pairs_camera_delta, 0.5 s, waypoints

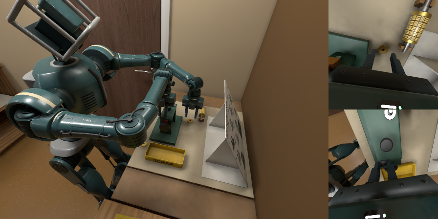R -7 22 853, -2 78 63, 96 18 -19, 19. L 154 33 995, -1 78 63, 97 17 -20, 42. Base. Camera 715, 2 -78 -63

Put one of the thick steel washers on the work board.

R: position x=+0 y=+0 z=+0 rotation rx=+0.1 ry=+0.0 rz=-0.2 grip=-9 | L: position x=+0 y=-16 z=-13 rotation rx=+0.1 ry=-0.2 rz=+0.0 | base forward=+0 left=+0 turn_left=+0.0
